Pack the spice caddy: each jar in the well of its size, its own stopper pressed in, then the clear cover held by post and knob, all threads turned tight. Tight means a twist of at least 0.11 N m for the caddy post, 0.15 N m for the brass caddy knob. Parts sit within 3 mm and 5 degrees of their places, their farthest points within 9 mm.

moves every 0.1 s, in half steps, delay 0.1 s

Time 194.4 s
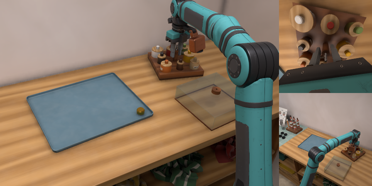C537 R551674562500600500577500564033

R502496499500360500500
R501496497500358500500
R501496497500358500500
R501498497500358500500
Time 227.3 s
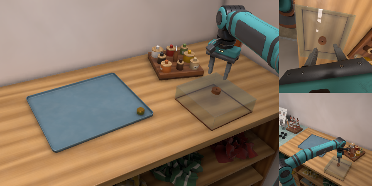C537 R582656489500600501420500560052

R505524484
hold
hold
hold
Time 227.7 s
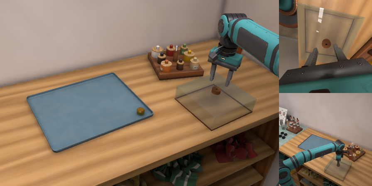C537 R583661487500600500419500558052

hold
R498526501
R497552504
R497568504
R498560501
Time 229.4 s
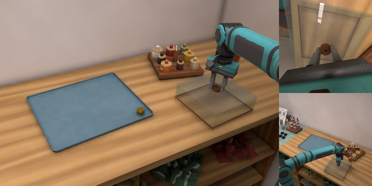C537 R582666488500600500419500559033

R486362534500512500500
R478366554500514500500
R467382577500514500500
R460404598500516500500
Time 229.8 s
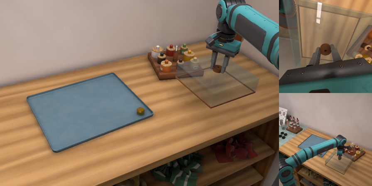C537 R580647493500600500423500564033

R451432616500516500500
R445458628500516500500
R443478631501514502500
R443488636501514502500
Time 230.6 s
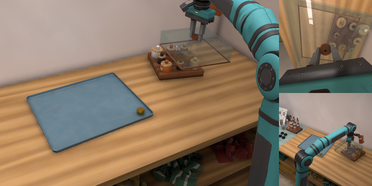C537 R563636534500600500435500576033

R447500623501514502500
R453502608501512502500
R463506588
R471508568500506500500
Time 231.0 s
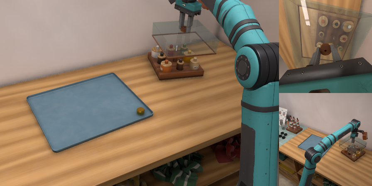C537 R554637554500600500441500581033

R481510547
R489510528
R496506513
R499500503
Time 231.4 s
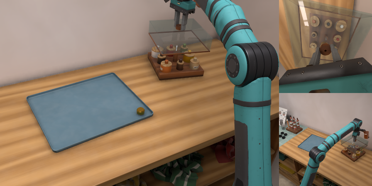C537 R551639562500600500442500582033

hold
hold
R501514497
R500534496
R500562496
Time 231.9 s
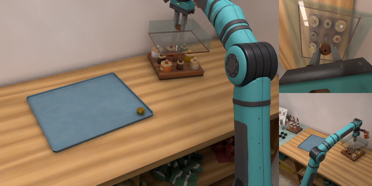C537 R551640562500600500443500582033

R500578496
R501578497
R501564497
R501538497
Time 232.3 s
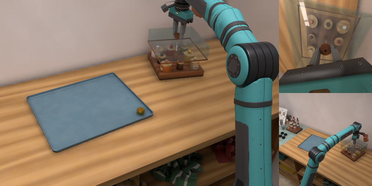C537 R551651562500600500442500582033

hold
hold
hold
R502496499
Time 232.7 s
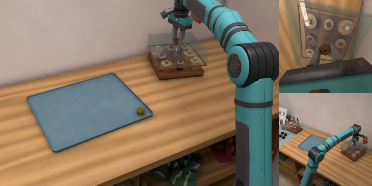C537 R551656562500600500442500582033

hold
R502498499
R502502499500498500500
R502510499
R502520499
R502526499
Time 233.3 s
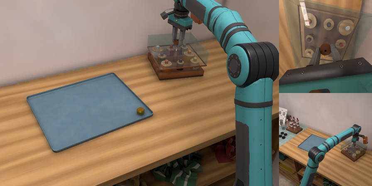C537 R551658562500600500442500581033

R502530499
R501530497
R501532497
R501524497
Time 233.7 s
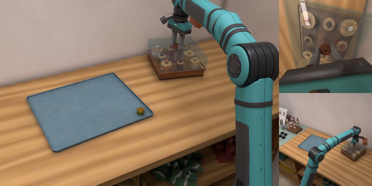C537 R551663562500600500442500581033

hold
hold
hold
R501502497500500500515
hold
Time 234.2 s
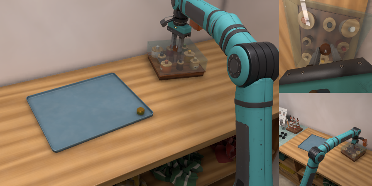C537 R551666562500600500442500581033

hold
R502498499
R502494499
R502474499
R500452496
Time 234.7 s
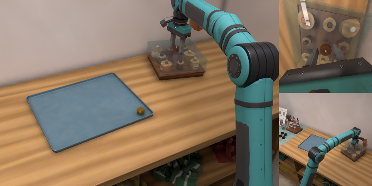C537 R551666562500600500442500581048

R493440481
R483444462500496500495
R468458427500488500500
R453472396500480500500
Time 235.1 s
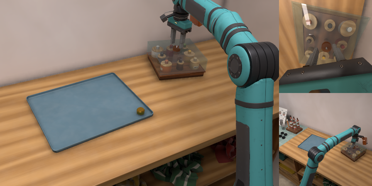C537 R550659560500600500442500581043

R444482374500472500500
R438488363500468500500
R437494361500464500500
R436496360500464500500
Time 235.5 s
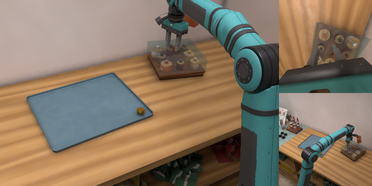C537 R542655543500600500431500573043

R436498360501464502500
R436498360499464503500
R436498360498464501500
R436498360498464501500
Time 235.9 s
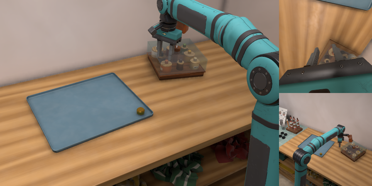C537 R531655520500600501418500558043

R436502360500464500500
R439506360500464500500
R440516362500464500500
R441528364498464501500
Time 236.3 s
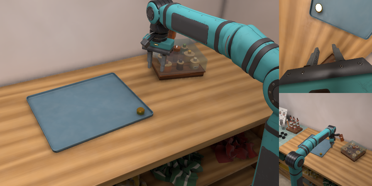C537 R520656495501600501407500537043

R443550372498464501500
R450570386499466503500
R462580414499474503500
R477580445499482503500
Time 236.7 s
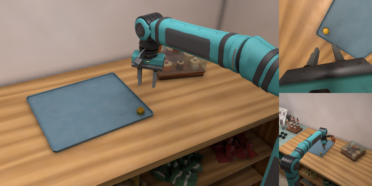C537 R512663478501600500402501521043

R487562470
R496542487
R500520496500498500500
hold
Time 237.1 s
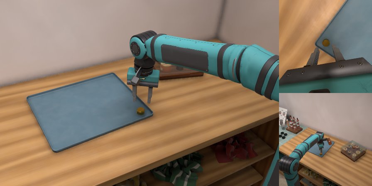C537 R508675470500600500401500513043

hold
hold
R500526500
R499552503
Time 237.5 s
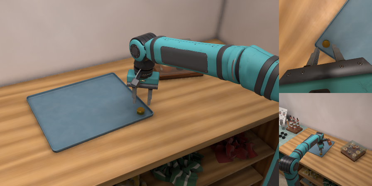C537 R508676471500600500401500512043

R499568503
R500562500
R502540499
hold
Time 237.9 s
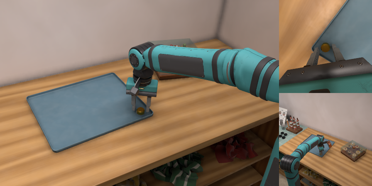C537 R508685471500600500401500512043

hold
R502498499500500500460
R502498499500500500460
R502498499500500500460
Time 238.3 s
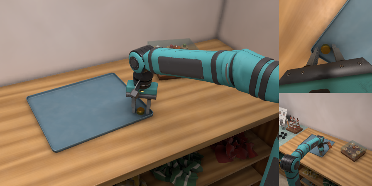C537 R508687471500600500401500512034

R501498497500500500490
R501494497500500500490
R502474499500500500490
R503446501500496500500
R505410506501486502500
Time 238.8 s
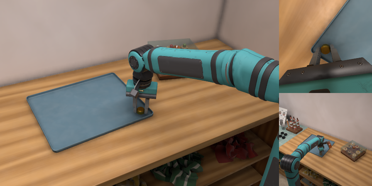C537 R508686471500600500401500512031

R508386512501474502500
R514374524500462500500
R521374537500456500500
R530386555500452500500
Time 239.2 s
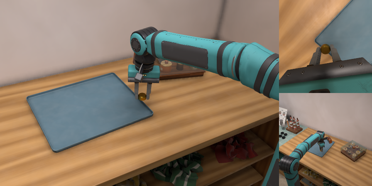C537 R509669474500600500400500498031

R535400570500450500500
R544420588500450500500
R549440598500450500500
R554462607500450500500
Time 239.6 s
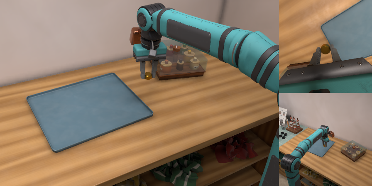C537 R515652487500600500406500467031

R558478612502450499500
R560488615502450499500
R560494615502450499500
R558496616500450500500
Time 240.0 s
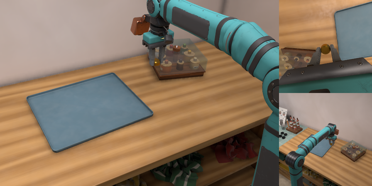C537 R523650503500600500416500445031

R558498616500450500500
R558498616500450500500
R558498616502450499500
R558498616502450499500
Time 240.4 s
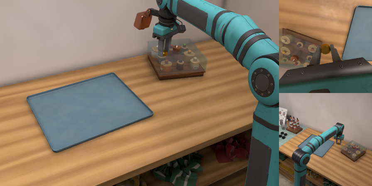C537 R532650522500600499435499424031

R558498616502450499500
R558498616500450500500
R557498614500452500500
R555500609500456500500
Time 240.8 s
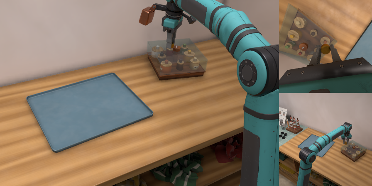C537 R541650541500600500459500409031

R550502600502462499500
R544506583502472499500
R535508565502482499500
R524510544
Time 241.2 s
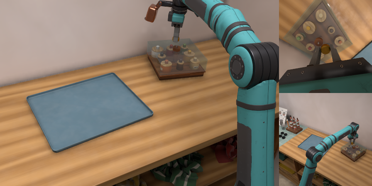C537 R548650557500600500478500402031

R513512527
hold
hold
hold
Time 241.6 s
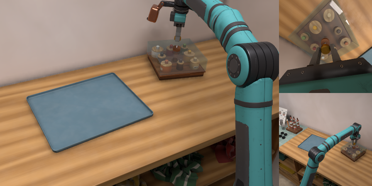C537 R551652562500600500480500402031

hold
R504518498
R505538497
R505548497
R504542498
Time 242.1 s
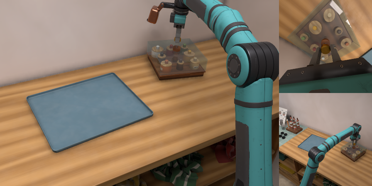C537 R551655562500600500480500402031

hold
R502510499
hold
hold
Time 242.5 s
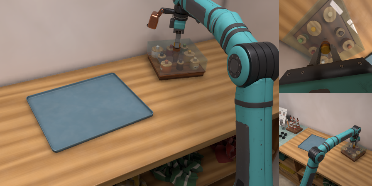C537 R551660562500600500480500402031

R502502499500544500500
R502502499500590500500
R502502499500628500500
R502502499500644500500
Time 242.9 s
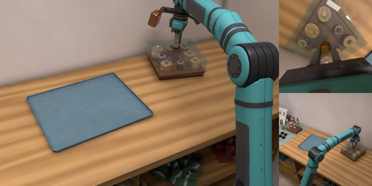C537 R551660562500600500455500411031

R502502499500648500500
R502502499500648500500
R502502499500648500500
R502502499500648500500
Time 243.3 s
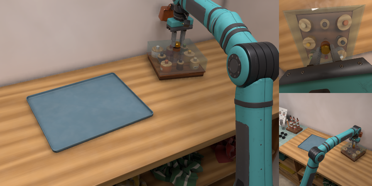C537 R551660562500600500404500471031

R502502499500648500500
R504502498500648500500
R504502498500648500500
R504502498500648500500
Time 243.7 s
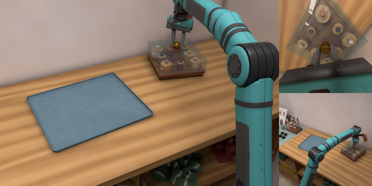C537 R551660562499600500419500558031

R504502498499648498500
R504502498499648498500
R504502498499648498500
R504502498499648498500
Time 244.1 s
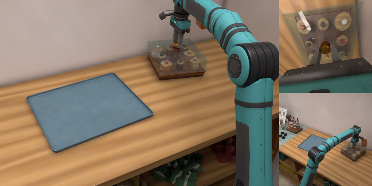C537 R551660562500600500487500599031

R504502498500648500500
R504502498500648500500
R504502498500648500500
R504502498498642501500
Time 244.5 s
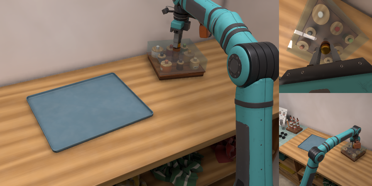C537 R551660562500600501563500577031

R504502498498604501500
hold
hold
hold
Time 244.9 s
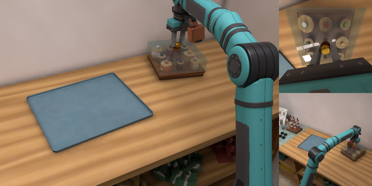C537 R551660562500600500591500542031

hold
R504500498500502500500
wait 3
R503502496500500500511
hold
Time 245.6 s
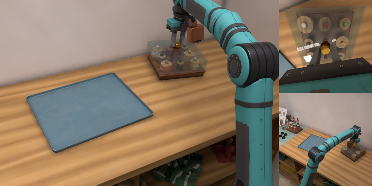C537 R551660562500600500591500541031

hold
hold
R502496499500476500500
R502496499500436500500
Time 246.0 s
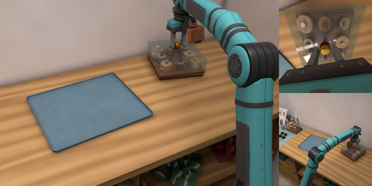C537 R551661562500600500591500542042

R502496499500394500500
R501496497500370500500
R501496497500362500500
R501498497500360500500
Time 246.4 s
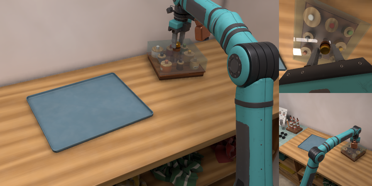C537 R551661562500600500563500577042

R501498497502360499500
R501498497502358499500
R501496497502358499500
R502496499500358500500
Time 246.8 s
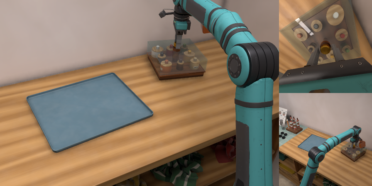C537 R551661562500600500491500600042

R502498499500360500500
R502498499500360500500
R501498497501360502500
R501496497501358502500
